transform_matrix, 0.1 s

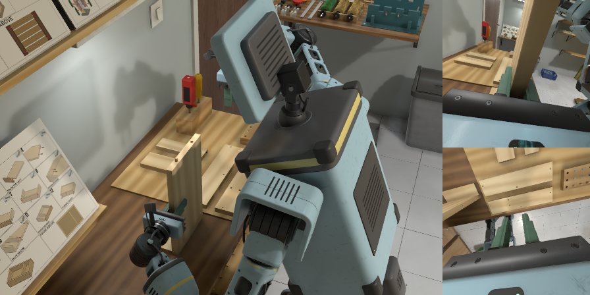R 369 -266 338, 1 0 -100, 0 -100 0, 24. L 391 72 175, 0 -100 1, -100 0 0, 18. Base. Camera -205 1207 1281, 31 -75 -58, -92 -38 0
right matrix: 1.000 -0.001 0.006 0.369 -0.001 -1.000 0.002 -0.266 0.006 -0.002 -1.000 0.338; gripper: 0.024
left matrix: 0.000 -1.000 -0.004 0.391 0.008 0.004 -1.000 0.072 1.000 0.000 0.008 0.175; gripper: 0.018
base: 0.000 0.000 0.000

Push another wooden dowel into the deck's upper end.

right matrix: 1.000 -0.001 0.005 0.365 -0.001 -1.000 -0.002 -0.306 0.005 0.002 -1.000 0.303
left matrix: 0.005 -1.000 -0.003 0.392 0.016 0.004 -1.000 0.073 1.000 0.005 0.016 0.172; gripper: 0.000
